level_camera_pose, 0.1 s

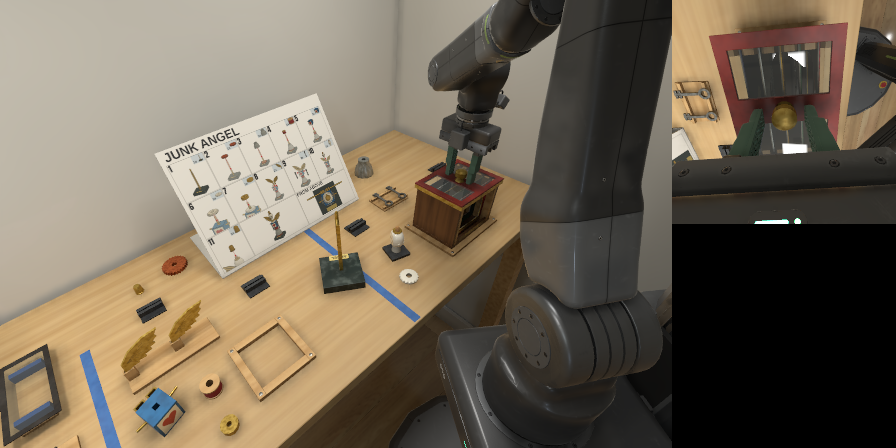R 249 455 677, -4 100 -3, 65 0 -76, 44. Base. Camera 1454, -5 65 76, 100 7 0
R562614419496600497565500424044 B500500500

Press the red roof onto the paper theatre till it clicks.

R562614419496600497565500424004
